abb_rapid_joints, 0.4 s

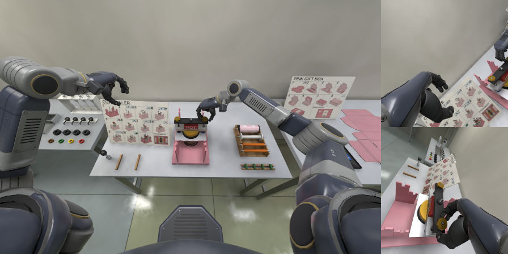R joints 33 73 -81 70 93 -62 -34, 571 -80 994, -5 2 -100, 43 91 -1, 34, tips 15 22 124, 24 71 125, 6 71 125, -10 41 65, -22 39 59. L joints 66 70 -52 112 66 -82 16, 503 270 1193, 25 -7 -97, -93 25 -26, 42, tips 16 -18 124, 24 -75 125, 6 -76 125, -10 -40 66, -21 -39 60. Torso joints 655. Base. Head 0 52. Camera 109 0 1509, 61 0 -79, 0 -100 0
T_ROB_R: MoveAbsJ [32.8,73.0,-81.2,69.7,93.0,-61.8,-33.8], vmax, fine, tool0;
T_ROB_R: g_MoveTo 33.8;
T_ROB_R: Set_thumb [14.7,22.0,124.1];
T_ROB_R: Set_index [23.9,70.5,125.0];
T_ROB_R: Set_middle [5.8,71.1,124.8];
T_ROB_R: Set_ring [-9.8,40.6,65.4];
T_ROB_R: Set_little [-21.7,39.4,59.1];
T_ROB_L: MoveAbsJ [66.4,70.3,-51.7,111.7,66.2,-81.8,15.6], vmax, fine, tool0;
T_ROB_L: g_MoveTo 42.3;
T_ROB_L: Set_thumb [15.6,-18.1,124.3];
T_ROB_L: Set_index [23.8,-75.4,125.1];
T_ROB_L: Set_middle [6.1,-75.5,124.8];
T_ROB_L: Set_ring [-9.9,-39.9,66.1];
T_ROB_L: Set_little [-21.5,-39.3,59.6];
Set_torso [655.4];
Set_base [0.0,0.0,0.0];
Set_head [0.0,52.0];

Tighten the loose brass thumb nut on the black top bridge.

T_ROB_R: MoveAbsJ [17.0,76.1,-75.1,41.3,106.5,-87.0,-83.4], vmax, fine, tool0;
T_ROB_R: g_MoveTo 33.4;
T_ROB_R: Set_thumb [14.8,22.1,124.2];
T_ROB_R: Set_index [23.9,70.6,125.0];
T_ROB_R: Set_middle [5.8,70.4,124.8];
T_ROB_R: Set_ring [-9.9,39.8,66.0];
T_ROB_R: Set_little [-21.7,39.5,59.1];
T_ROB_L: MoveAbsJ [66.5,70.1,-51.9,111.9,66.0,-81.7,15.5], vmax, fine, tool0;
T_ROB_L: g_MoveTo 42.4;
T_ROB_L: Set_thumb [15.4,-17.7,124.3];
T_ROB_L: Set_index [23.7,-75.4,125.1];
T_ROB_L: Set_middle [6.1,-75.1,124.7];
T_ROB_L: Set_ring [-9.9,-40.0,65.7];
T_ROB_L: Set_little [-21.4,-39.1,59.7];
Set_torso [656.9];
Set_base [0.2,-0.1,0.0];
Set_head [-0.2,51.9];
